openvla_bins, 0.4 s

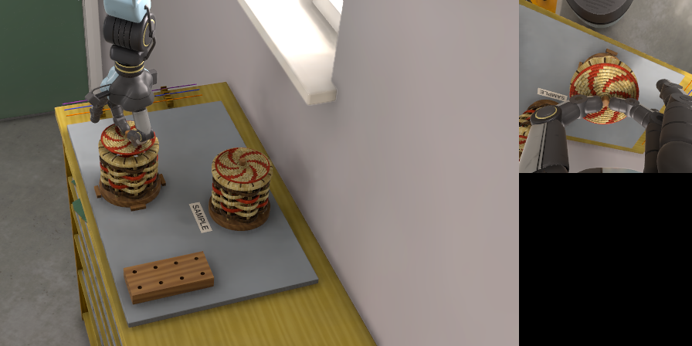R -286 -84 1834, -11 73 67, -61 -58 54, 8, tips 0 -17 158, 30 95 176, 0 14 160, -30 95 176. Base. Camera 1315, 7 -76 -65

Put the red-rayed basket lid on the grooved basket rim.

127 135 134 129 127 130 0 128 128 128 128 128 128 128 128 128 128 128 128 128 128 128
